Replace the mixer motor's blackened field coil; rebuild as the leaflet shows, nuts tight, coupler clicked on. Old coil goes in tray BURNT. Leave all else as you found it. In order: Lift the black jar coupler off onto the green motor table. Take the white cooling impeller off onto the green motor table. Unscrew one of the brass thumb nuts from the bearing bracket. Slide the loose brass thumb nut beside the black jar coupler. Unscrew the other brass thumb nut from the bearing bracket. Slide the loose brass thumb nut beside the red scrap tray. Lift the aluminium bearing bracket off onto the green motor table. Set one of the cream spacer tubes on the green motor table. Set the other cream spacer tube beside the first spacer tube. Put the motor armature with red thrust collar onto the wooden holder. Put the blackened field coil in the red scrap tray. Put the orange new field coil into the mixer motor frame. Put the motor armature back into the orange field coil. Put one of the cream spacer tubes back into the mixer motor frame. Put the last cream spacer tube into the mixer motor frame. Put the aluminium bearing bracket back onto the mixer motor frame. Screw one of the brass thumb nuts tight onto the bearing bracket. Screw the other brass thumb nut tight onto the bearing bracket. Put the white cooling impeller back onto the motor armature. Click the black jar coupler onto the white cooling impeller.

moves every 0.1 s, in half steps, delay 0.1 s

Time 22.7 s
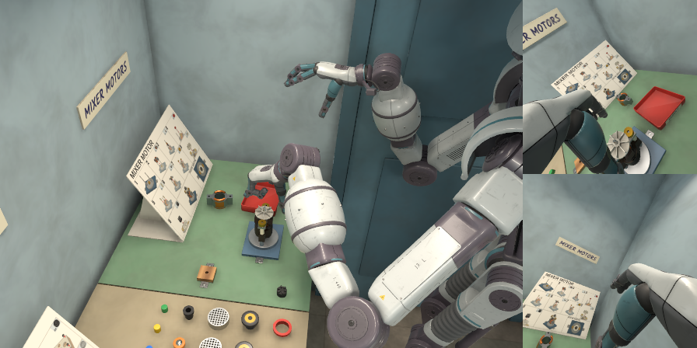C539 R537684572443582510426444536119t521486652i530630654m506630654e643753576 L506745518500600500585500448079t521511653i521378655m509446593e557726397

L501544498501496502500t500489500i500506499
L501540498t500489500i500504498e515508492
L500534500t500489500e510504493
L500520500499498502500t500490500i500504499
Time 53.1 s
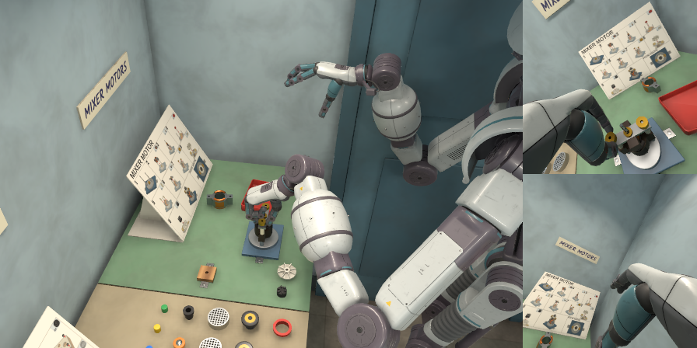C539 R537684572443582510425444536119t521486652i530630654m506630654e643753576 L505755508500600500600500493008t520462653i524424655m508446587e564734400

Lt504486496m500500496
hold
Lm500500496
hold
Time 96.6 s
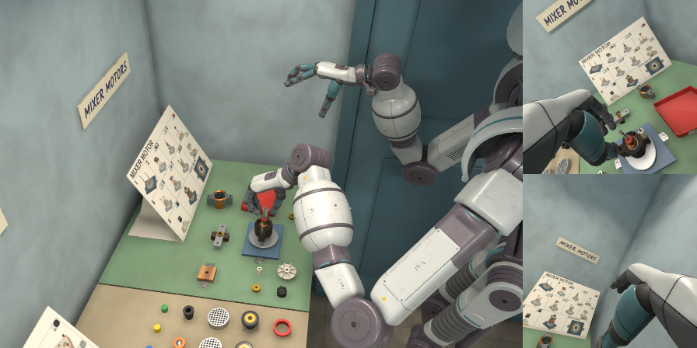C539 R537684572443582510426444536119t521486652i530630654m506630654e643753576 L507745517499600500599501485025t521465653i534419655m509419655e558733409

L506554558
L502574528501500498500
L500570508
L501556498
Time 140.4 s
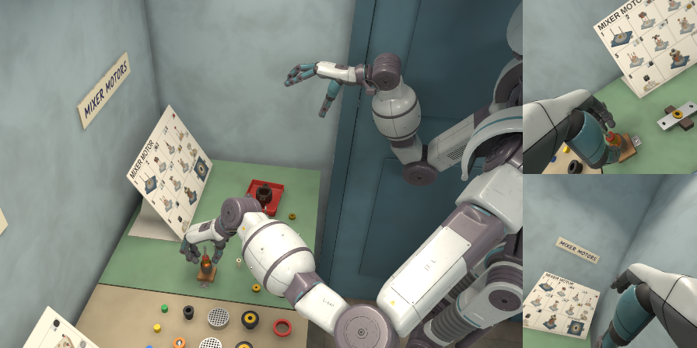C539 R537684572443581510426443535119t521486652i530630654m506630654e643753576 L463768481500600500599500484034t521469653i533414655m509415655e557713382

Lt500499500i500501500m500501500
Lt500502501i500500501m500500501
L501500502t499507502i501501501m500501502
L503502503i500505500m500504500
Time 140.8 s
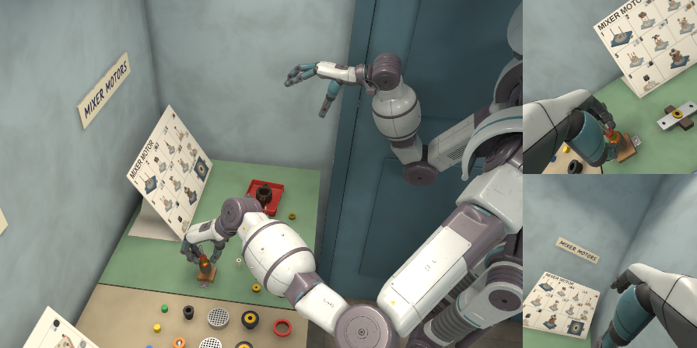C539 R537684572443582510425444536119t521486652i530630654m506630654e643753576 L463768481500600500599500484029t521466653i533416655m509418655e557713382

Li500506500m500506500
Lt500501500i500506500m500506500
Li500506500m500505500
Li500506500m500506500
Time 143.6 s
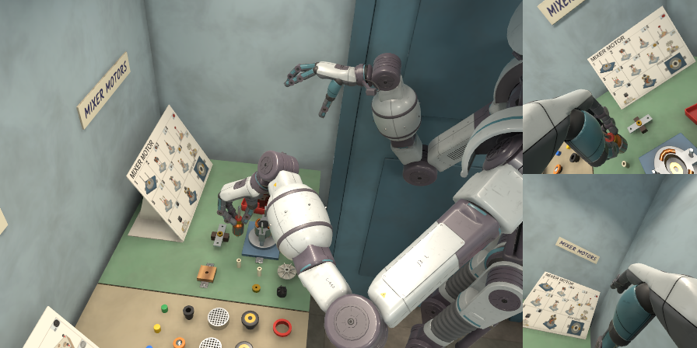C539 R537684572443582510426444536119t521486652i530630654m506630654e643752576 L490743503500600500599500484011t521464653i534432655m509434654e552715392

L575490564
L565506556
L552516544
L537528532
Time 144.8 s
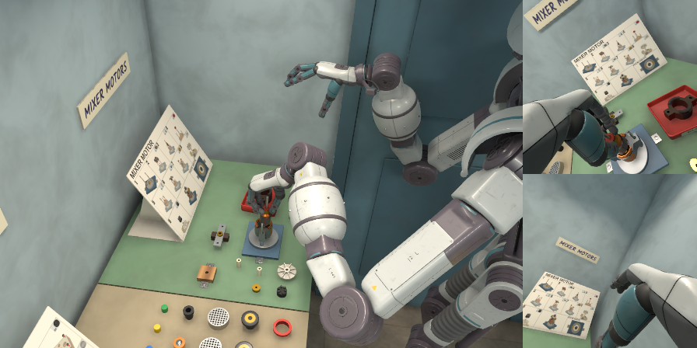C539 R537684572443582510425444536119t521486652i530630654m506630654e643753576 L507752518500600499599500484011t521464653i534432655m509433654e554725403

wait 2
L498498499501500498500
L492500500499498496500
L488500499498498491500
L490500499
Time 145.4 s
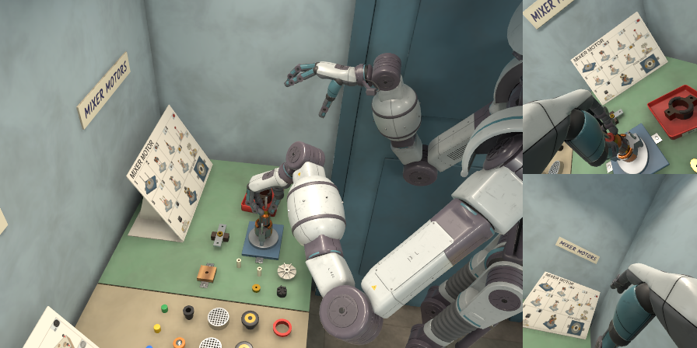C539 R537684572443582510425444536119t521486652i530630654m506630654e643753576 L506752518503600498599497485011t521464653i534432655m509433654e553725404

hold
L500504500
L500506500
L500510500
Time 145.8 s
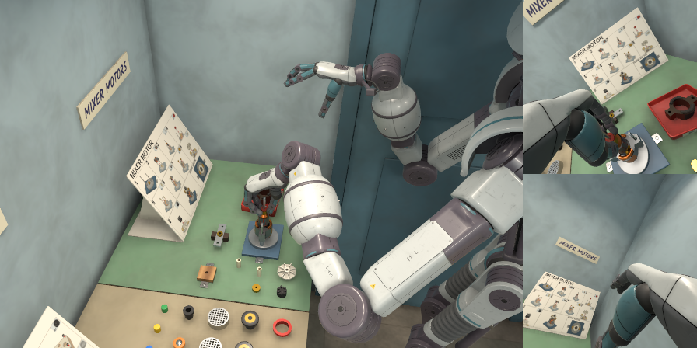C539 R537684572443582510425444536119t521486652i530630654m506630654e643753576 L505753518504600498599496485011t521464653i534432655m509433654e553725404

L500508500
L500508500e499496498
L500508500
L500508500
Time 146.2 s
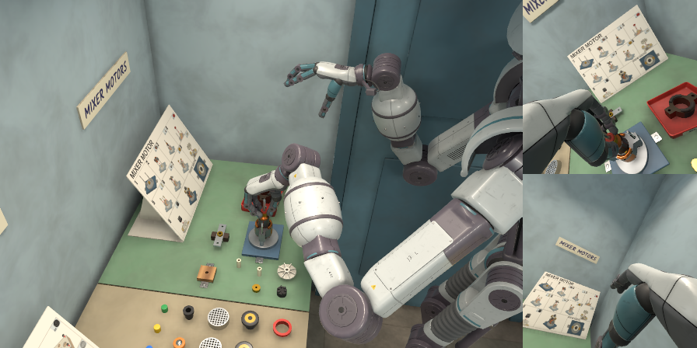C539 R537684572443582510426444536119t521486652i530630654m506630654e643753576 L505755518504600498599496485011t521464653i534432655m509433654e553725404

L502510501
L500508500
L500508500
L501510498
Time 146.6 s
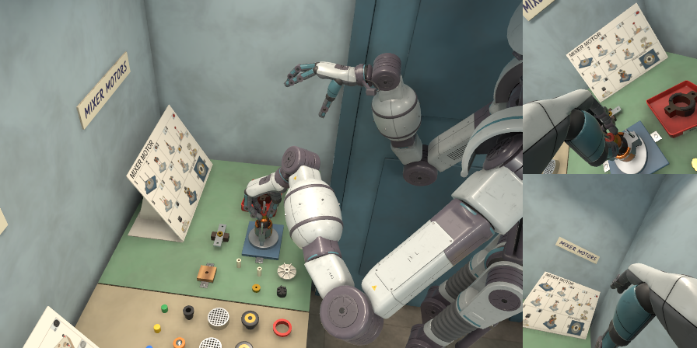C539 R537684572443582510425444536119t521486652i530630654m506630654e643753576 L505757518504600498599496485011t521464653i534432655m509433654e554726403

L502510499
L500508500
L500508500
L500510500
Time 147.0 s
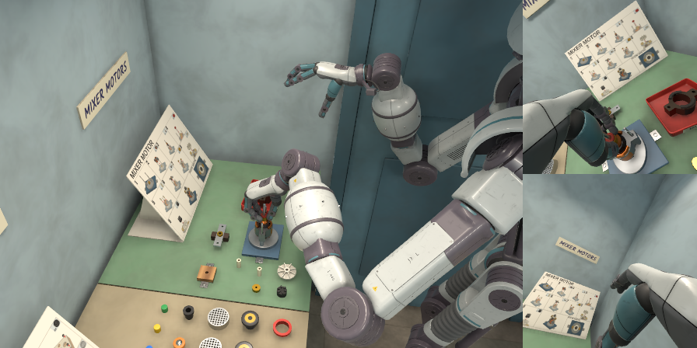C539 R537684572443582510425444536119t521486652i530630654m506630654e643753576 L505759517504600498599496485011t521464653i534432655m509433654e555726403

L500510500
L500508500
L500508500
L500510500
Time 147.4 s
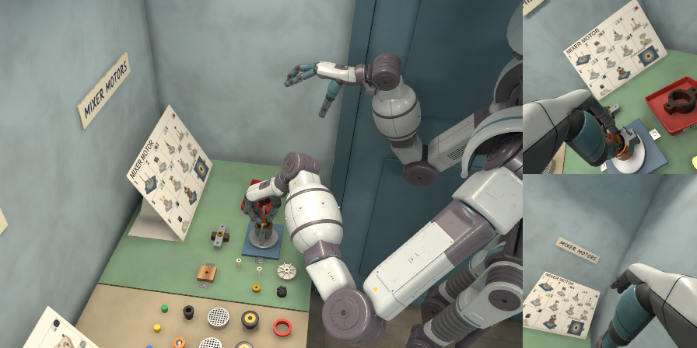C539 R537684572443582510425444536119t521486652i530630654m506630654e643753576 L505762517504600498599496485011t521464653i534432655m509433654e556727403

L500508500
L500504500
hold
hold
L500498500
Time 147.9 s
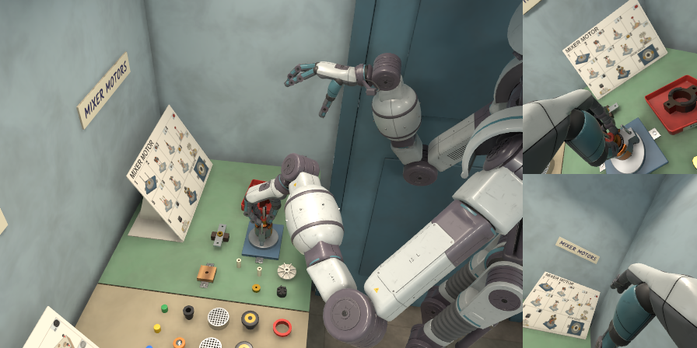C539 R537684572443582510425444536119t521486652i530630654m506630654e643753576 L505763517504600498599496485011t521464653i534432655m509433654e556727403

hold
hold
hold
hold
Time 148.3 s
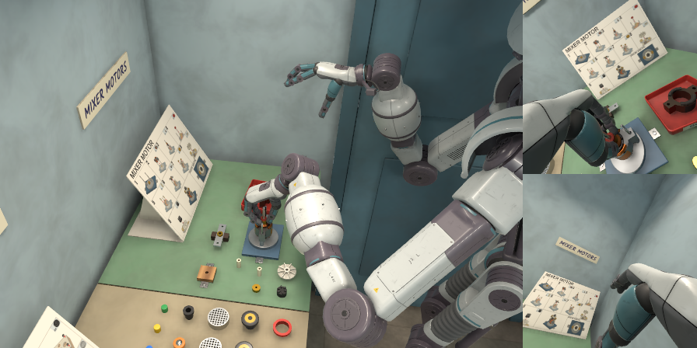C539 R537684572443582510425444536119t521486652i530630654m506630654e643753576 L505763517504600498599496485011t521464653i534432655m509433654e556727403

hold
Lt499492498i499505498m500503498
Lt500498500i500501500m500501500
Lt500501500i500499500m500499500
hold
Lt500501500i500499500m500499500
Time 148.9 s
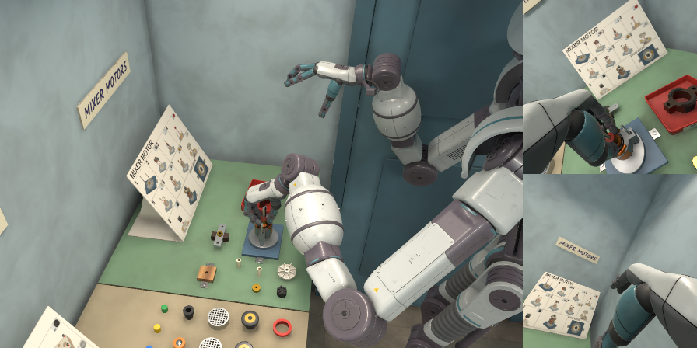C539 R537684572443582510425444536119t521486652i530630654m506630654e643753576 L505763517504600498599496485014t521465653i534430655m509432655e556727403

Lm500499500
Lt500504500i500496500m500496500
L502496501t500506499i500489499m500489499
L502482501t500504500i499489500m500487500
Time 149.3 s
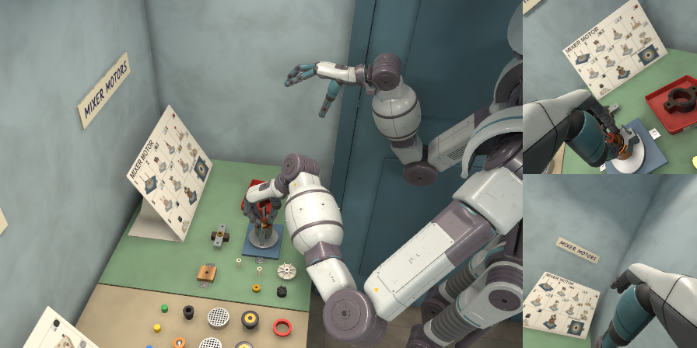C539 R537684572443582510425444536119t521486652i530630654m506630654e643753576 L505763517504600498599496485019t521468653i534428655m509429655e556727403

L500466500t501501500i500493500m500491500
L498450499498500499500t501498500i500498500m500497500
L500440500t501497500
L500436500t500497500
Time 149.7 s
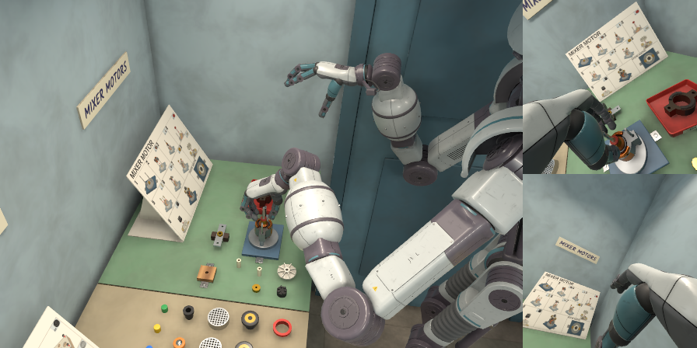C539 R537684572443582510425444536119t521486652i530630654m506630654e643753576 L505755517504600498599496485030t521469653i534419655m509419654e553725404

L497442495t500497500
L482474470500500500500t500497500
L463512441501500502500e510474438
L452544423
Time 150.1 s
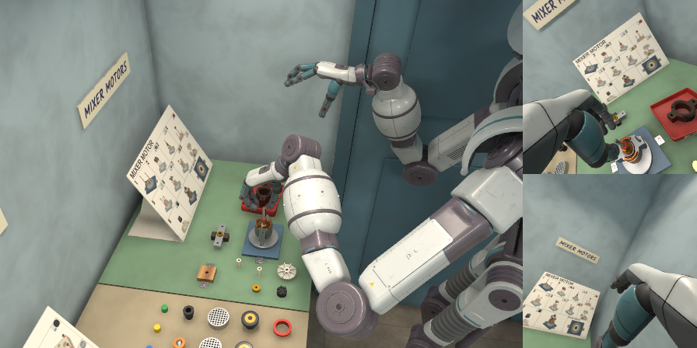C539 R537684572443582510426444536119t521486652i530630654m506630654e643753576 L503747514504600498599496485027t522466653i534419654m509419654e552721400

L452558421503500503500
L455568426
L459576434501500504500
L464580444501500504500
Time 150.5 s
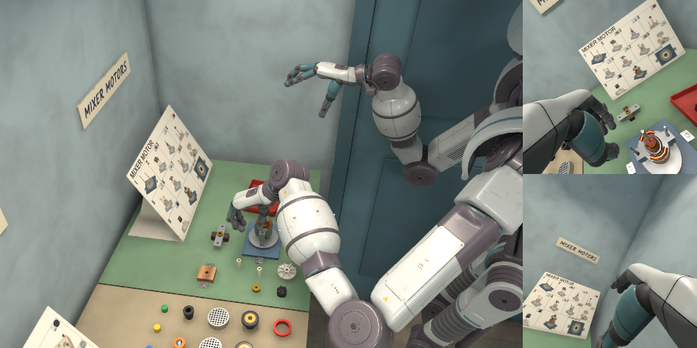C539 R537684571443582510425444535119t521486652i530630654m506630654e643753576 L493759499503600499599497485026t522465653i534419654m509419654e559718385

L472582454e527496464
L482570470501500502500e519500476
L491550487501500502500
L499530496
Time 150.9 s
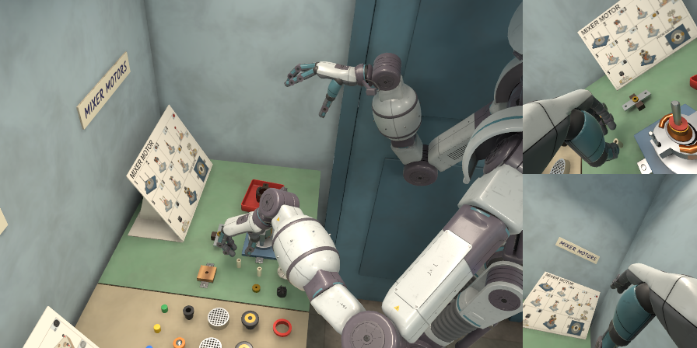C539 R537684571443581510426443535119t521486652i530630654m506630654e643753576 L488774491501600500599499485026t522465653i534419654m509419654e563718381

L500508500
hold
hold
L500514500i500501500m500501500
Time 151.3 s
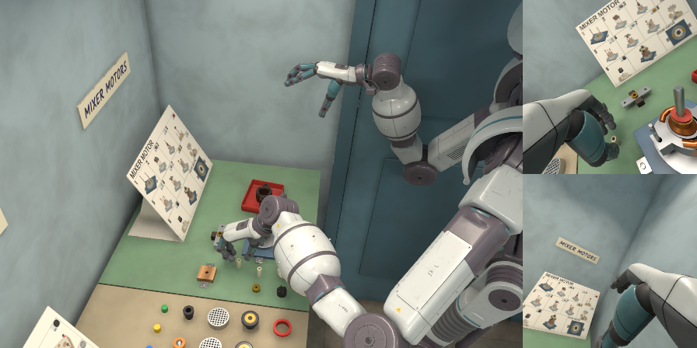C539 R537684572443582510425444536119t521486652i530630654m506630654e643753576 L488776490500600500599500485026t522465653i534419654m509419654e563719380

L499526502m501500500
L499532502t500495499i500502499m500502499
L500526500t500498500i500502500m500502500
L501516498t500498500m500501500
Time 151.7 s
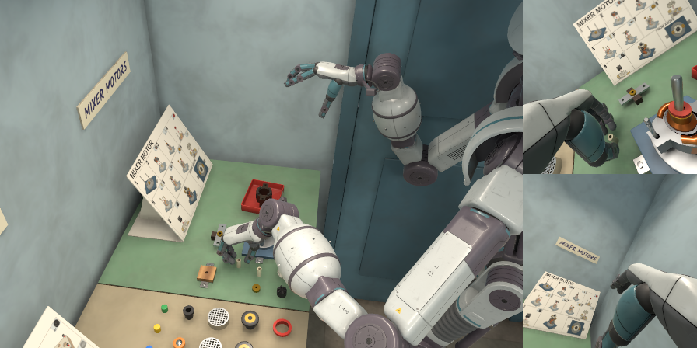C539 R537684572443582510425444536119t521486652i530630654m506630654e643753576 L488781491500600500599500485022t522463653i534421654m509420654e564721381

Lt500494499i499503500m500503500
L500500500t500501500i500499500m500499500
Lt500497500i500502500m500502500
Lt499502501i500500501m500500501
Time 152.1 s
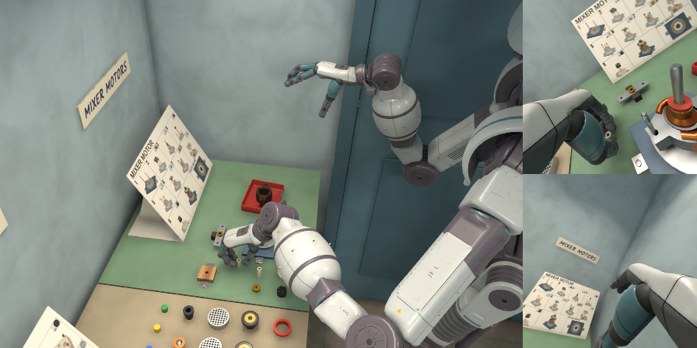C539 R537684572443582510425444536119t521486652i530630654m506630654e643753576 L488782490500600500599500485019t522461652i534422654m509421654e565721381

L502502501500500506500t500498501i500504501m500504501
L504502499503500511500t500497500i500505500m500504500
L506502500502500509500t500496500i500507499m500505500
Lt500495500i500507500m500505500
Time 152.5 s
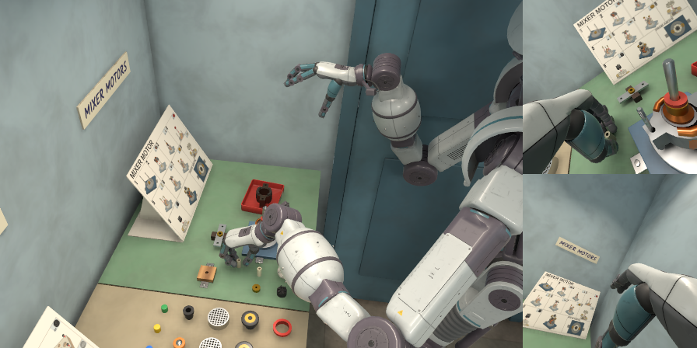C539 R537684572443582510425444536119t521486652i530630654m506630654e643753576 L489783490495600501599505485011t522458653i534427655m509426654e566722380

Li500505500m500505500
Lt500496500i500505500m500505500
Lt500499500i500502500m500501500
Lt500496499i500503499m500501499
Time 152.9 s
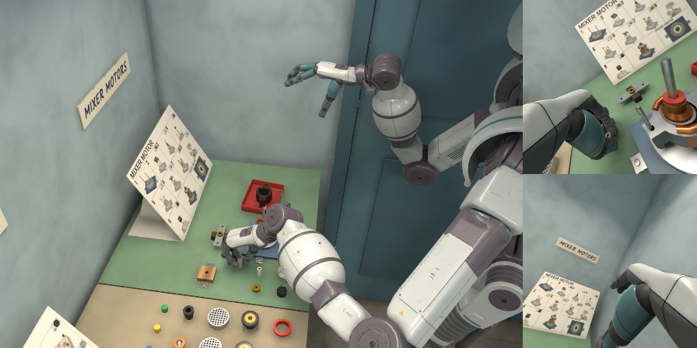C539 R537684572443582510425444536119t521486652i530630654m506630654e643753576 L489782491495600501599505485004t522456654i534432655m509430655e566722380

L500500500t500493497i499503498m500502498
L500494500
L500482500t500493498i499504499m500504499
L501456504
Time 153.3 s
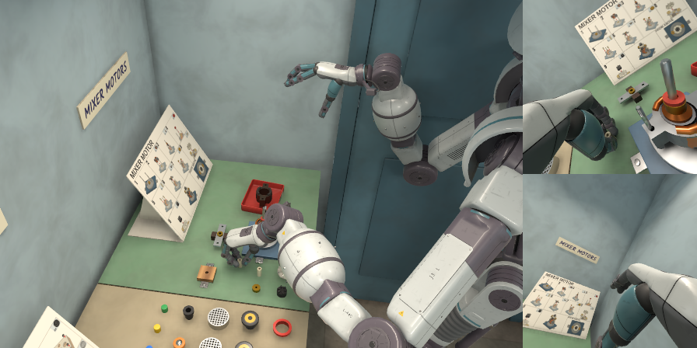C539 R537684572443582510425444536119t521486652i530630654m506630654e643753576 L489781490495600501599505485003t522454653i534432655m509430654e566721380

L507432512
L514414525e477482508
L520410537e472486519
L525410549
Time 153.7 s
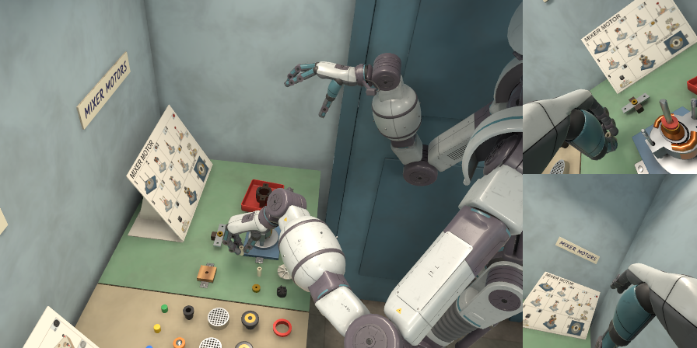C539 R537684571443582510426444536119t521486652i530630654m506630654e643753576 L491765495495600501599505485003t522455653i534433655m509430655e562718381

L531414559
L535422566
L537428571
L540436576
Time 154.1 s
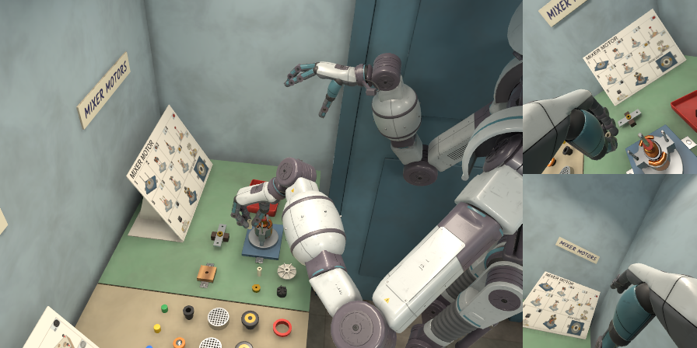C539 R537684572443582510425444536119t521486652i530630654m506630654e643753576 L498749508495600501599505485003t522455653i534433655m509430655e556721393

L543448581e467518584
L545476582e475522584
L542504577e488526576
L529530552
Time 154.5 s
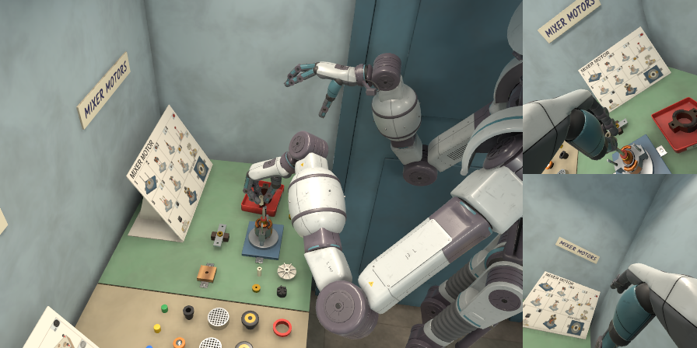C539 R537684572443582510425444536119t521486652i530630654m506630654e643753576 L507743524495600500599505485002t522455653i534433655m509430655e551726410

L513540527
L503540505501500498500
L500526500
hold
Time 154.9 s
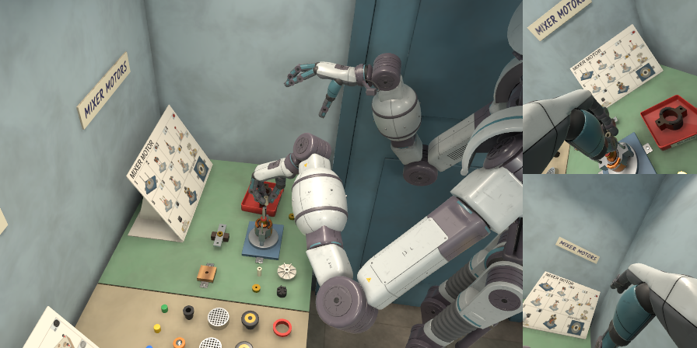C539 R537684571443582510425444535119t521486652i530630654m506630654e643753576 L508750527496600500599504485002t522455653i534433655m509430655e553729412

L500504500
hold
hold
hold
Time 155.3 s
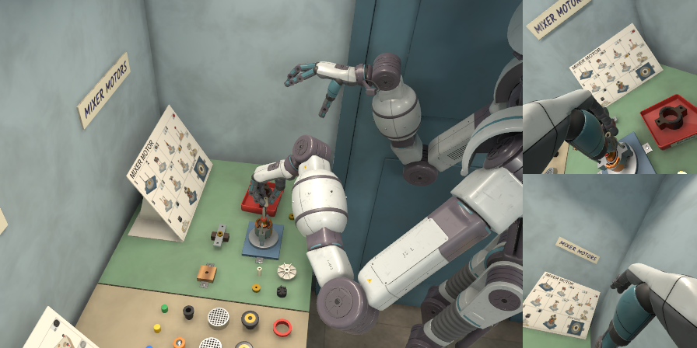C539 R537684572443582510425444536119t521486652i530630654m506630654e643753576 L508750527496600501599505485002t522455653i534433655m509430655e553729412

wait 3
L500500500499500504500t501493498m499504498
L502500501500500508500
L502504501500500508500
L500508500
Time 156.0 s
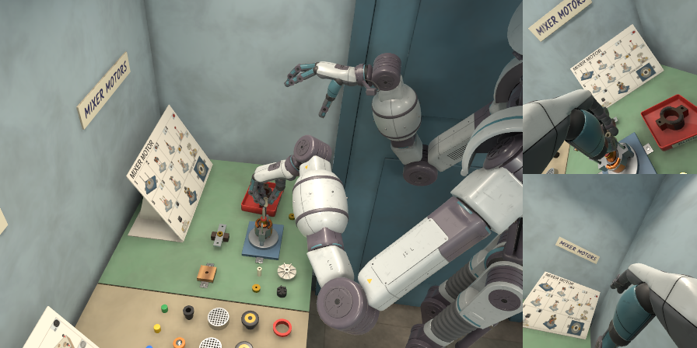C539 R537684572443582510425444536119t521486652i530630654m506630654e643753576 L508750527492600500599508485002t522454653i534433655m509431654e554729411

L498512499499500502500
L500512500
L500508500
L500504500
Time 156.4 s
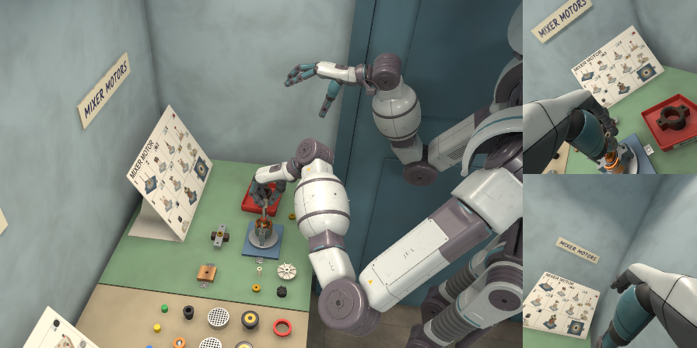C539 R537684572443582510425444536119t521486652i530630654m506630654e643753576 L508753527491600500598509485002t522454653i534433655m509431654e554730411

hold
hold
L500518500
L500536500
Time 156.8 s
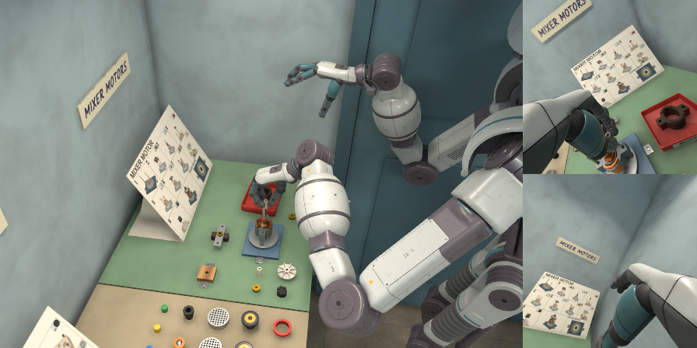C539 R537684572443582510425444536119t521486652i530630654m506630654e643752576 L508753527491600500598509485002t522454653i534433655m509431654e555730411

L500550500
L500544500e510508493
L500532500
L500516500
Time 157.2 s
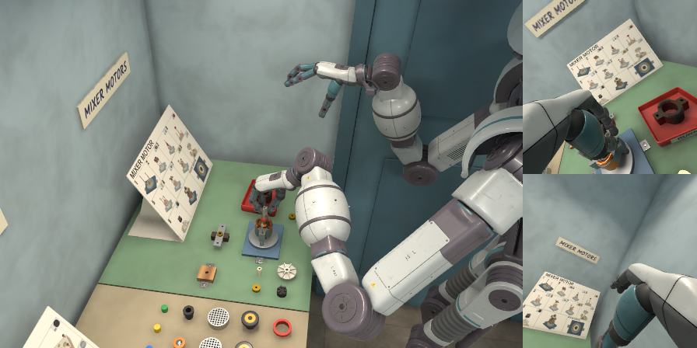C539 R537684572443582510425444536119t521486652i530630654m506630654e643753576 L508762527491600500598509485002t522454653i534433655m508431654e557732410

hold
hold
hold
Lt500495499i499503499m500502499
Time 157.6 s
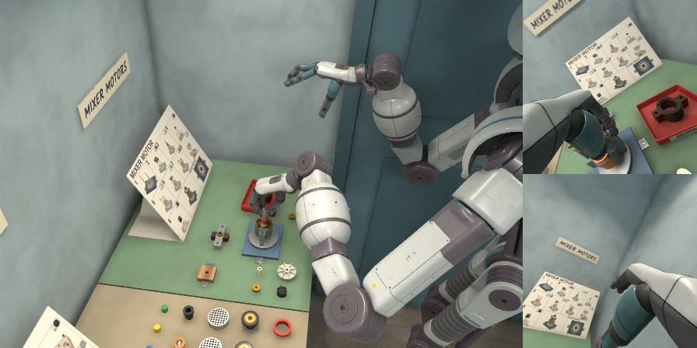C539 R537684572443582510425444536119t521486652i530630654m506630654e643753576 L508763527491600500598509485002t522454653i534433655m508431654e557732410

L500500500t500498500i500501500m500501500
Lt500501500i500499500m500499500
hold
Lt500501500i500499500m500499500
Lt500501500i500499500m500499500
Lt500503500i500497500m500497500
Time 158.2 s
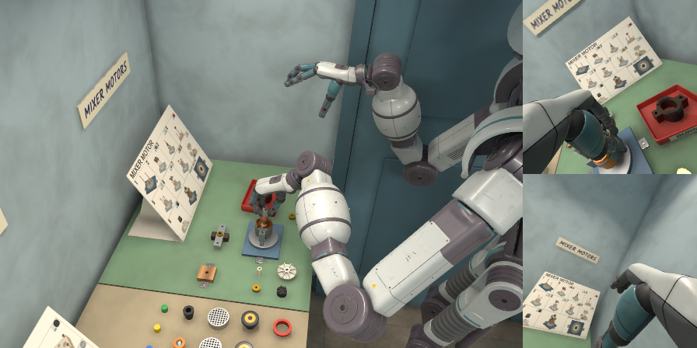C539 R537684572443582510425444536119t521486652i530630654m506630654e643753576 L508763527491600500598509485005t522456653i534432655m508429655e557732410

L500496500t500507500i500489500m500492500
L500480500t500510500i499486499m500489500
L500460500t500507500i500490500m500492500
L500444500i500496500m500497500
